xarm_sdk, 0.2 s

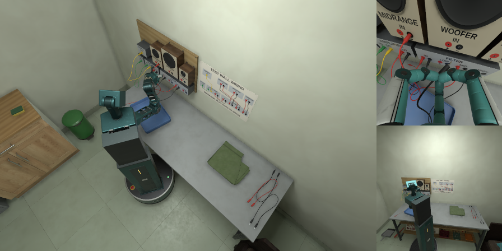R 451 -336 425, 55 -60 -58, -84 -43 -34, 1, tips 0 -10 137, 5 3 134, -9 5 137. Base. Camera -752 -225 1620, 50 -15 -86, -29 -96 0
arm.set_servo_cartesian([451.5, -335.6, 424.9, -149.9, -47.8, -86.0])
arm.set_gripper_position(5)
arm.move_thumb(0.0, -9.8, 136.9)
arm.move_index(5.1, 2.9, 133.8)
arm.move_middle(-9.0, 5.2, 137.2)
base.move(0.0, 0.0, 0.0)

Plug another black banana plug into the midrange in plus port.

arm.set_servo_cartesian([501.5, -301.9, 443.9, -152.5, -52.1, -77.5])
arm.set_gripper_position(0)
arm.move_thumb(0.0, 4.1, 125.7)
arm.move_index(-7.9, -5.0, 122.2)
arm.move_middle(8.4, -4.8, 121.4)
base.move(-0.1, 0.0, 0.0)
